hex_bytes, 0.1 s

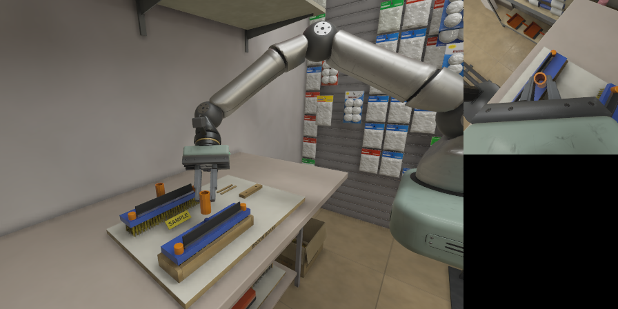R -69 229 459, -2 74 -67, -100 0 2, 23. Camera 358, -1 28 96, 100 4 0

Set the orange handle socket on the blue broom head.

7FF8057FF800800800FFF
